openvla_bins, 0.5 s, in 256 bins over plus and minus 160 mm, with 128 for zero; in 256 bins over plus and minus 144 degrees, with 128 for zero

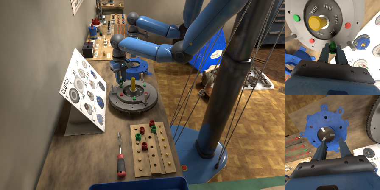R -57 -273 1261, -1 78 62, -4 62 -78, 42. L -121 -84 1065, -1 78 62, -84 33 -43, 25. Base. Camera 742, 1 -78 -63

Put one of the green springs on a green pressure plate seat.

128 128 128 128 128 128 113 128 129 130 128 128 128 37 128 128 128
